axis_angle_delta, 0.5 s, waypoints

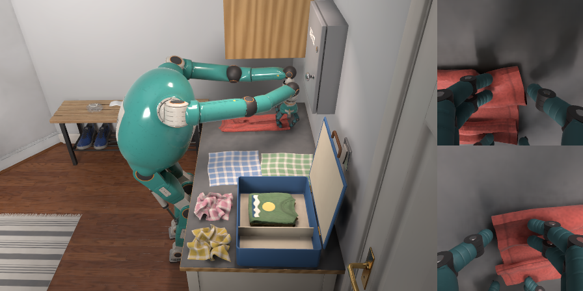R 636 29 31, -2 17 -99, -98 18 5, 43, tips 0 -30 145, 12 29 146, -12 29 147. L 659 142 33, -7 -8 -99, 98 -19 -6, 42, tips 0 30 146, 12 -29 147, -12 -29 147. Base. Camera 115 -1661 1187, 7 80 -59, 99 -12 -4

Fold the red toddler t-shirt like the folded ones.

right position: 0.0 0.0 -1.2; rotation: -0.20 0.96 -0.18 0.3; gripper: 4.3; thumb: 0.0 0.0 0.0; index: 0.0 0.1 0.0; middle: 0.0 0.0 0.0
left position: 0.0 0.0 -1.1; rotation: 0.63 0.78 -0.06 0.6; gripper: 4.2; thumb: 0.0 0.0 0.0; index: 0.0 0.0 0.0; middle: 0.0 0.0 0.0
base: 0.0 0.0 0.0
